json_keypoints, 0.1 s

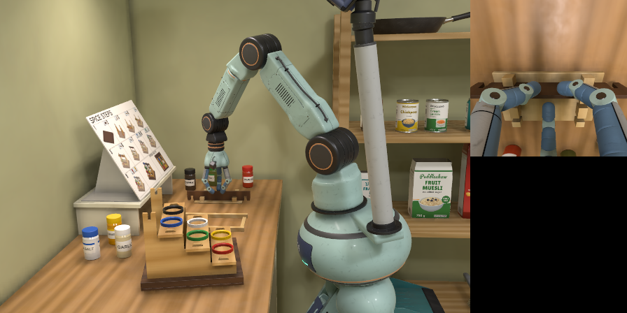R 280 -378 902, 0 0 -100, 72 -69 0, 25, tips 0 -20 147, 18 11 146, -18 10 147. Base. Camera 428 1373 1445, -12 -97 -23, -99 13 -3
{"arm": {"points": [280.2, -377.6, 1022.1, 263.6, -362.2, 902.1, 296.3, -393.7, 902.1], "thumb": [0.0, -20.1, 146.7], "index": [18.0, 10.8, 146.5], "middle": [-18.2, 10.5, 146.7]}, "base": [0.0, 0.0, 0.000]}

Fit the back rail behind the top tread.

{"arm": {"points": [280.0, -377.6, 1008.8, 266.8, -365.7, 888.8, 292.9, -390.7, 888.9], "thumb": [0.0, -15.2, 146.7], "index": [14.0, 7.7, 146.5], "middle": [-13.8, 7.8, 146.7]}, "base": [-0.2, 0.1, 0.000]}
